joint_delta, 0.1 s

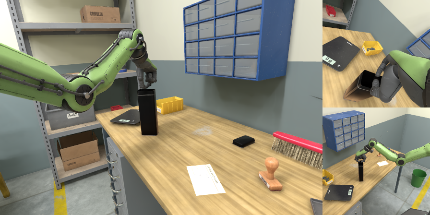R joints 54 -6 70 -87 -6, 712 -86 205, 0 0 -100, 98 18 0, 3, tips 18 33 107, 18 58 108, 7 45 64, -10 42 57. Torso joints 660. Camera 105 -591 352, 78 56 -28, 57 -82 -7

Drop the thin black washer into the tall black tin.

R500500500500500503t500498500i500503500m500500500r500499501
